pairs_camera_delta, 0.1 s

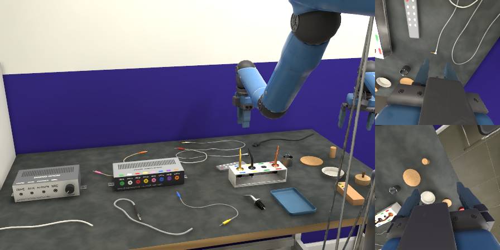R 646 0 1514, -2 87 49, 99 9 -10, 94. L 232 -10 1624, 1 94 34, -27 -32 91, 40. Base. Camera 688, 0 -94 -34

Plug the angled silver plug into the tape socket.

R: position x=+0 y=+0 z=-1 | L: position x=+2 y=+35 z=+12 rotation rx=+0.0 ry=+0.5 rz=+0.2 grip=-20
